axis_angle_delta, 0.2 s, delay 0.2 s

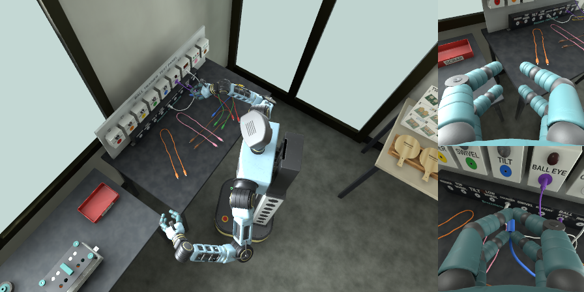R 475 -401 234, 83 -3 -56, -4 -100 0, 0, tips 19 -3 130, 19 7 131, -19 6 131, -19 -9 131. L 402 358 255, 59 -69 -43, -76 -65 0, 22, tips 19 19 131, 19 -19 131, -19 -19 131, -19 19 131. Base. Camera 122 668 1731, 8 -45 -89, -98 -22 3

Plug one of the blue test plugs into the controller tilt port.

right position: 2.8 2.0 0.7; rotation: -0.11 -0.73 -0.68 21.2; thumb: 0.0 2.1 -1.3; index: 0.0 -3.1 -2.2; middle: 0.0 -3.1 -2.2; ring: 0.0 3.4 -2.4
left position: 0.0 0.0 0.0; gripper: 2.2; thumb: 0.0 0.0 0.0; index: 0.0 0.0 0.0; ring: 0.0 0.0 0.0
